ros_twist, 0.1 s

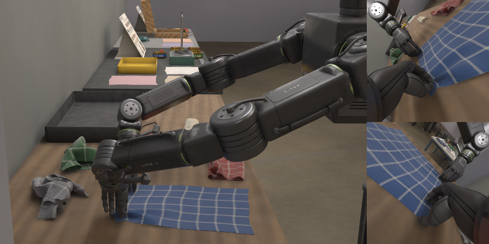R 580 -117 14, 0 1 -100, 0 100 1, 39, tips 12 13 105, 18 65 106, 3 65 106, -10 66 102, -23 67 92. L 597 73 12, 1 -1 -100, 0 100 -1, 0, tips 15 -39 101, 18 -50 105, 4 -50 105, -10 -45 102, -23 -47 92. Base. Camera 491 1215 570, -4 -96 -27, -100 3 1

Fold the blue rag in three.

right_twist: {linear: {x: 0.010, y: 0.005, z: -0.017}, angular: {x: 0.00, y: 0.00, z: 0.00}}
right_gripper: {position: 0.040}
right_thumb: {thumb_x: 0.000, thumb_y: 0.000, thumb_z: 0.000}
right_index: {index_x: 0.000, index_y: 0.000, index_z: 0.000}
right_middle: {middle_x: 0.000, middle_y: 0.000, middle_z: 0.000}
right_ring: {ring_x: 0.000, ring_y: 0.000, ring_z: 0.000}
right_little: {little_x: 0.000, little_y: 0.000, little_z: 0.000}
left_twist: {linear: {x: 0.000, y: 0.000, z: 0.000}, angular: {x: 0.00, y: 0.00, z: 0.00}}
left_gripper: {position: 0.000}
left_thumb: {thumb_x: 0.000, thumb_y: 0.000, thumb_z: 0.000}
left_index: {index_x: 0.000, index_y: 0.000, index_z: 0.000}
left_middle: {middle_x: 0.000, middle_y: 0.000, middle_z: 0.000}
left_ring: {ring_x: 0.000, ring_y: 0.000, ring_z: 0.000}
left_little: {little_x: 0.000, little_y: 0.000, little_z: 0.000}
cmd_vel: {linear: {x: 0.000, y: 0.000}, angular: {z: 0.00}}
